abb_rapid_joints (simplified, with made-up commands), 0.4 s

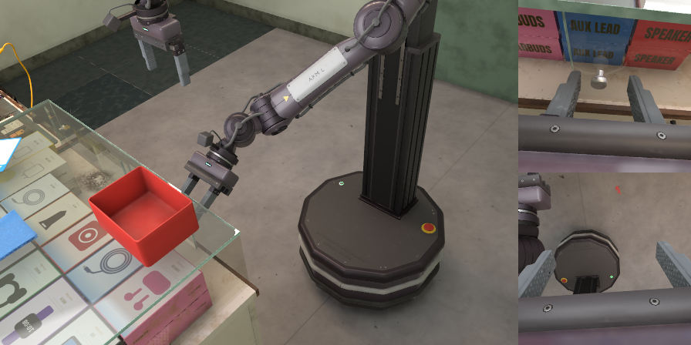R joints 109 30 -121 84 -71 18 143, 553 -191 1061, 0 0 -100, 0 -100 0, 110. L joints 40 -10 -75 27 25 -29 61, 689 -30 842, 87 0 -50, 0 -100 0, 50. Torso joints 851. Camera 1034 623 1552, -49 -57 -66, -69 71 -10
T_ROB_R: MoveAbsJ [108.5,30.0,-120.5,83.9,-70.6,17.9,142.8], v10, fine, tool0;
T_ROB_R: g_MoveTo 110.0;
T_ROB_L: MoveAbsJ [40.1,-10.0,-74.8,27.1,25.4,-28.8,61.4], v10, fine, tool0;
T_ROB_L: g_MoveTo 50.3;
Set_torso [850.7];

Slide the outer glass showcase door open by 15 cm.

T_ROB_R: MoveAbsJ [108.6,30.0,-120.5,84.0,-70.7,17.9,142.9], v10, fine, tool0;
T_ROB_L: MoveAbsJ [35.7,-0.7,-75.6,47.9,30.8,-37.8,54.6], v300, fine, tool0;
